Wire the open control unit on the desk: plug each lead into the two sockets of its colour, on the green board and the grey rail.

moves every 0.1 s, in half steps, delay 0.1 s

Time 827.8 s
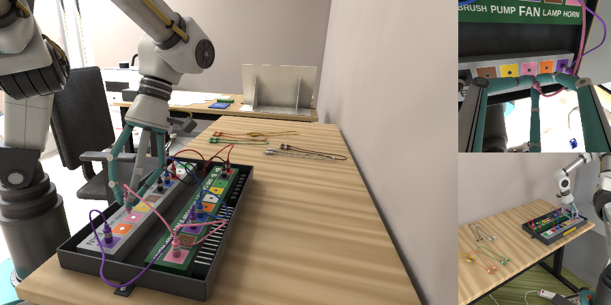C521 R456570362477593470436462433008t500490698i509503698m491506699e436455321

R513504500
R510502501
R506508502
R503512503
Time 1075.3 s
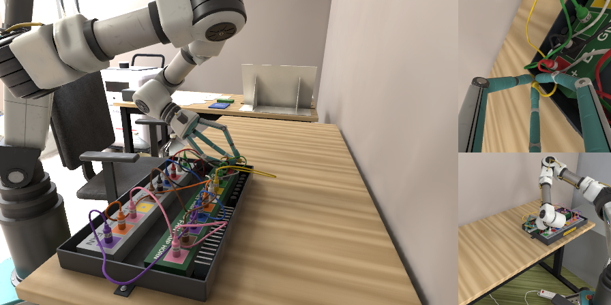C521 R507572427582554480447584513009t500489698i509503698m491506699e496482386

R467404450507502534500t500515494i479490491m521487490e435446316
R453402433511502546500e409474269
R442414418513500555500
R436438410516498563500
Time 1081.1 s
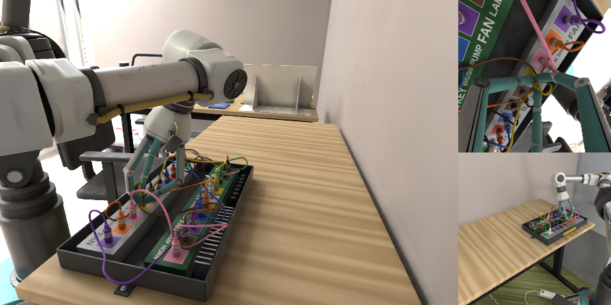C521 R460572370462593505410462522007t500492697i509502698m493510699e433514299

hold
R500514500
R502518501
R501522503
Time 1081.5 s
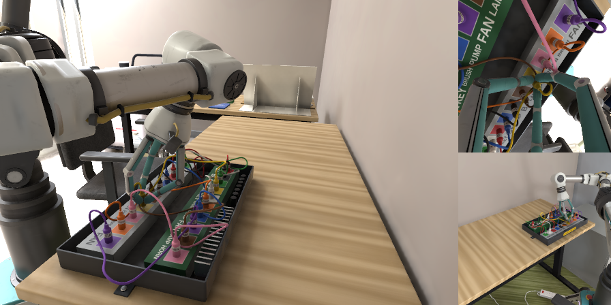C521 R460572370462593505410462522007t500492697i509502698m493510699e433514299

hold
hold
hold
R501516503
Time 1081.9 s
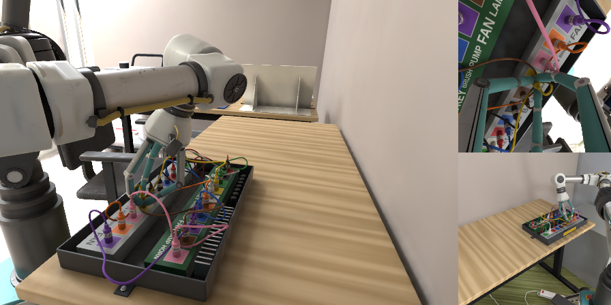C521 R460574370462593505410462522007t500492697i509502698m493511699e433514299

R501520503
hold
R501516503t500512496m519483491
R499508502t500506498i484494494m513486494
R499498504t500497501i496501498m501493498
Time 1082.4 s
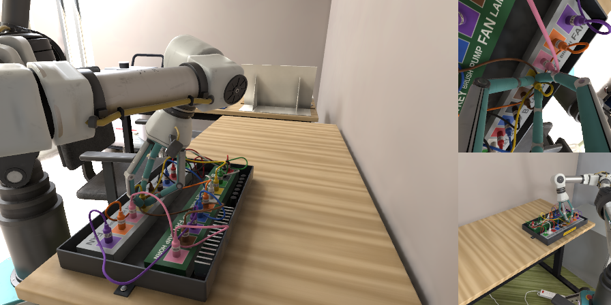C521 R460574370462593505410462522007t500493696i510502698m494512699e433514299

R499496504t500490503i504506501m493498501
R499494502t500490503i505507501m492498501
R501488503t500492502i506508501m491497501
R503480503t500498501i504504501m492497501
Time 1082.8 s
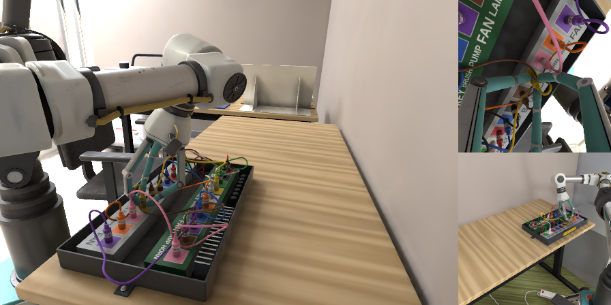C521 R460573370462593505410462522017t500484699i512507699m489511699e433514299

R508460503499498497500i501501500m494497500
R513440500499496497500t500501500i499499500
R529422497502492494500m499500500
R549414494503486491500m502501500
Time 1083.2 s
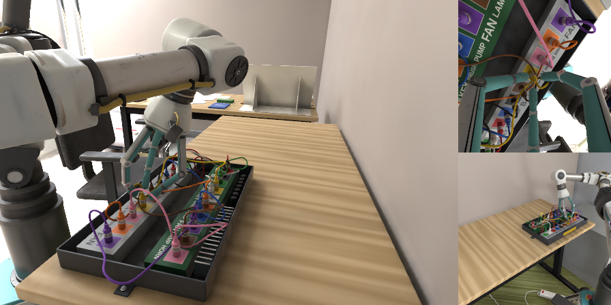C521 R461566370464593504409464521025t500482700i516510700m482507700e434514300

R570418488505480485500m503501500e518474508
R583426487505476480500m503501500e516458508
R595436482503472478500e513450506
R607440480503468473500e516454510
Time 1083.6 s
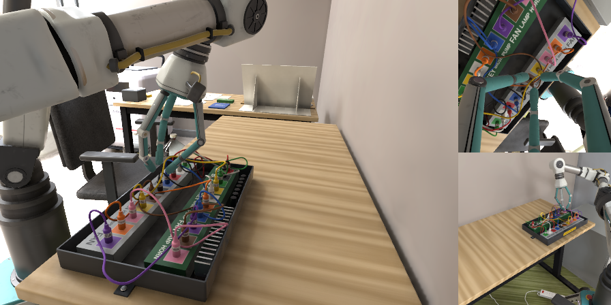C521 R473551367471596504405471510022t500482700i515509700m484508700e440509302

R615444479503466473500e518462510
R618448478502464471500e518472510
R613458480501466473500e516478510
R601472482500470475500e516490510
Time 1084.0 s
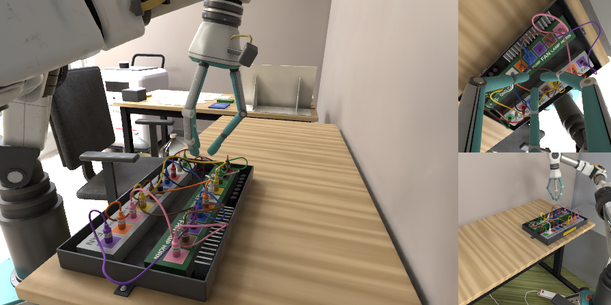C521 R493541363486599502402486489022t500482700i515509700m485509700e447503305

R579488487498476480500e507494505
R553498493498484487500
R530504498497490490500
R516504501
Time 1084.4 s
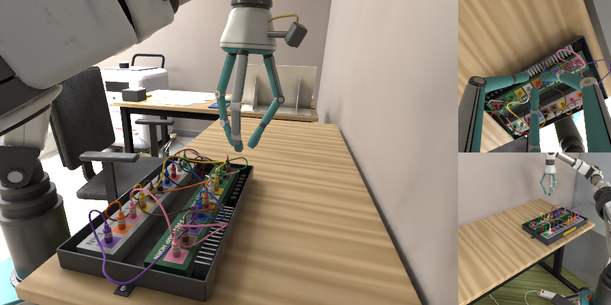C521 R509538359498600501404498474022t500482700i515509700m485509700e452505308

hold
hold
hold
hold
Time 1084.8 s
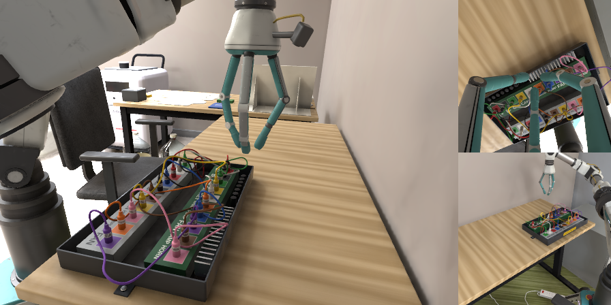C521 R511538359500600500404500472022t500482700i515509700m485509700e453505308

hold
hold
R502500505
hold
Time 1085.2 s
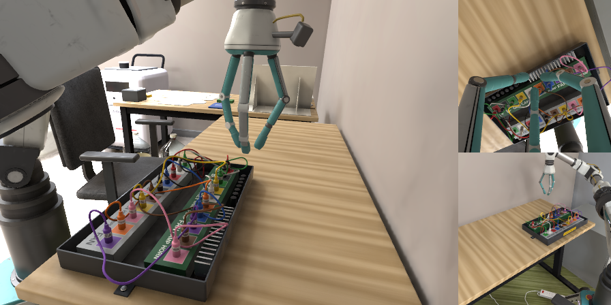C521 R511538359500600500404500472022t500482700i515509700m485509700e452505308

hold
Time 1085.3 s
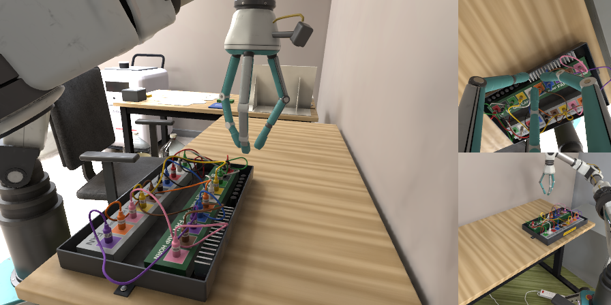C521 R511538359500600500404500472022t500482700i515509700m485509700e452505308

hold
hold
hold
hold
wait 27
done
